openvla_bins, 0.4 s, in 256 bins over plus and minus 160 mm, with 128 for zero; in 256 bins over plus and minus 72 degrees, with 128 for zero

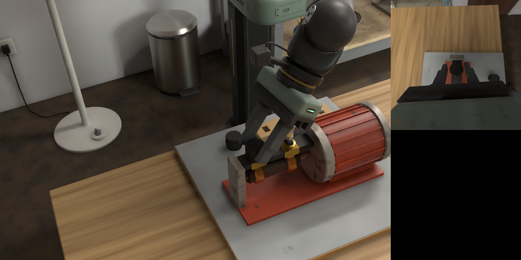R 97 28 825, -45 82 36, -46 -55 70, 41. Camera 706, -8 -75 -65

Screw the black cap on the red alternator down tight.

127 129 129 123 86 92 95
